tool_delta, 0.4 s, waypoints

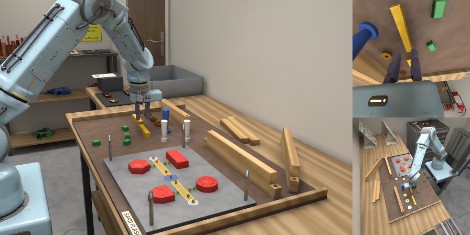R -124 381 1144, 0 100 0, -94 0 -34, 23. Base. Camera 445, 0 32 95, 100 -1 0

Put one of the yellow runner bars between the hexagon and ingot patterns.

R499499534501500500500
